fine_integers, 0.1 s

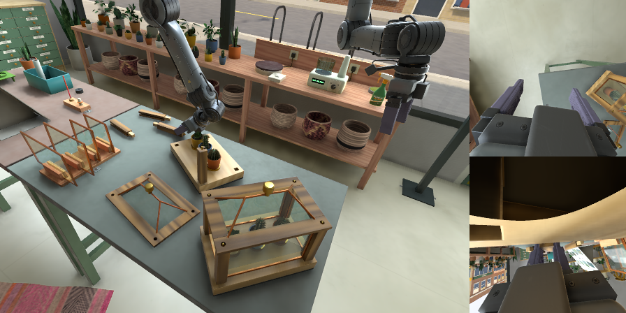R -104 -325 33, -56 -52 -64, 68 -73 0, 23. L 421 159 297, 15 6 -99, 35 -94 0, 94. Base. Camera 801 -482 607, -72 33 -61, 37 93 8
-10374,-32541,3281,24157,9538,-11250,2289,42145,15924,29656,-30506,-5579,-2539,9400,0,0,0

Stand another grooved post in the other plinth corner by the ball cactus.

-9964,-32493,5699,23993,10112,-10924,0,42101,15880,29649,-30506,-5579,-2534,9400,-2,-4,-1
